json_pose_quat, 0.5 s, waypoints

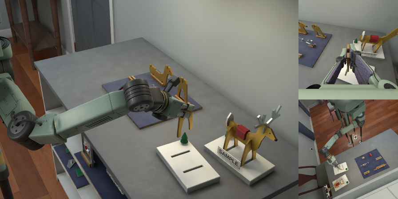R 540 -620 1020, 82 -2 -57, -2 -100 0, 5. Base. Camera -220 -1204 1677, 60 59 -55, 70 -71 1
{"arm": {"position": [0.540, -0.620, 1.020], "rotation": [0.004, 0.887, -0.008, 0.462], "gripper": 0.005}, "base": [0.000, 0.000, 0.000]}

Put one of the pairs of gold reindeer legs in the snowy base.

{"arm": {"position": [0.508, -0.689, 0.970], "rotation": [0.073, 0.876, -0.132, 0.457], "gripper": 0.000}}
